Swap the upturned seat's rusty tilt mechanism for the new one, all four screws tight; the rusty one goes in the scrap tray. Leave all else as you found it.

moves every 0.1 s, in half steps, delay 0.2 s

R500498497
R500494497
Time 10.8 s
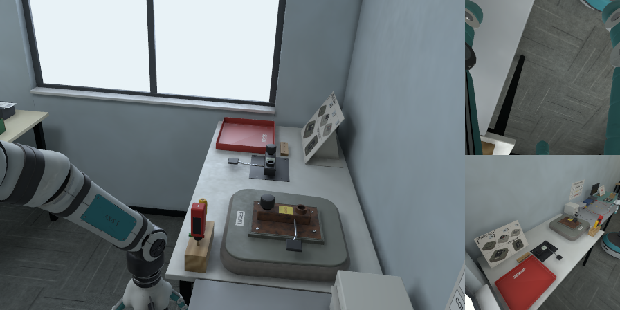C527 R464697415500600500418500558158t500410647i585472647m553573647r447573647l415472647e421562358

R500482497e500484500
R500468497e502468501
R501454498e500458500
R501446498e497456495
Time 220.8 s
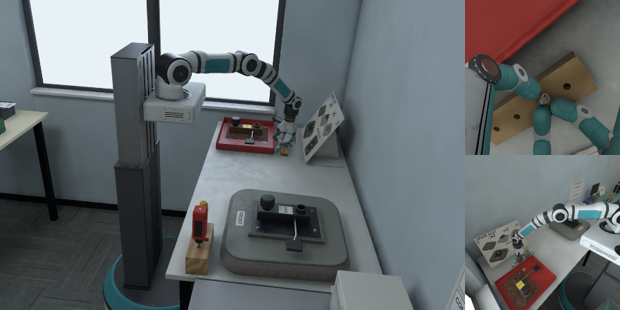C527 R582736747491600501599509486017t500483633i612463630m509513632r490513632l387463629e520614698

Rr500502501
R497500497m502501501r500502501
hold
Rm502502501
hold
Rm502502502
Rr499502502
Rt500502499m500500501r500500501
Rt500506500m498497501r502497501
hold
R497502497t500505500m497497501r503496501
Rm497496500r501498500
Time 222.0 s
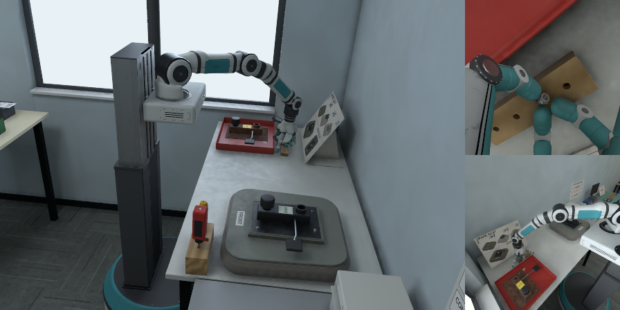C527 R582736747491600501599509486015t500485633i612463630m509513632r491512632l387463629e520614698

Rt500502498i499501501m499500499r501500499l501500501
Ri497501503m500500499l504501503
R494502498i496502504l504501504
Ri496501503l504501504
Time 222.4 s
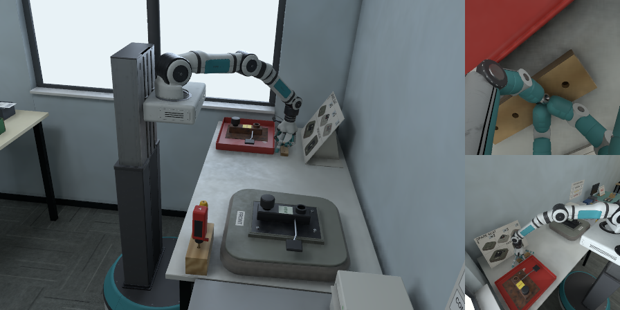C527 R582736747492600501599508486009t500488633i612463630m507510633r492510633l387463629e520614698

Ri499500501l504501503
Ri499500501l502501502
Ri498501502
R497498497i499500500l501501501
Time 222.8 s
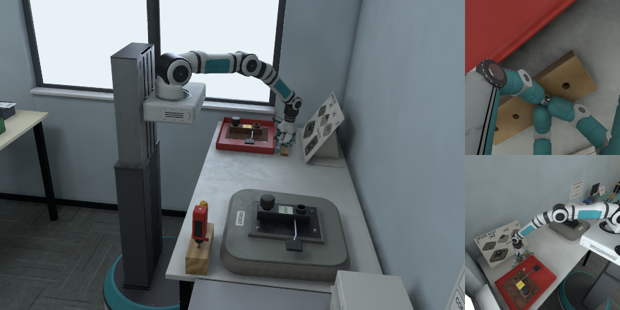C527 R582736747491600501599509486009t500489632i608465633m508511632r492511632l392465633e520614698

R497496497l500500499
hold
R498496496t500501500i499501501r500499500l501500501
R498496493
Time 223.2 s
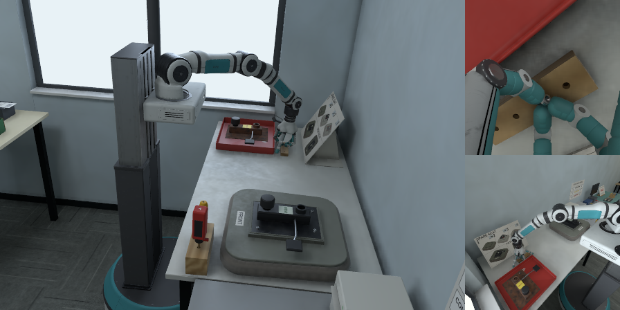C527 R582736747491600501599509486009t500489632i607465634m508511632r492511632l394466635e520614698

R498494493
R500494494t500501499r501499500l500500499
Rl498499498
R498496496l498500499
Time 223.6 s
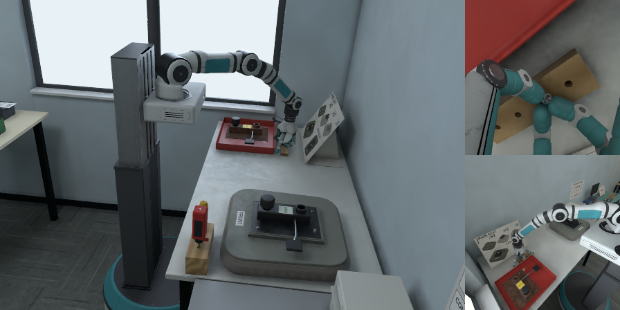C527 R582735746491600501599509486009t500489633i606466635m508511632r492510632l394465635e520613698

Rl501500501
Rm499498499l502501501
Rl499500499
hold
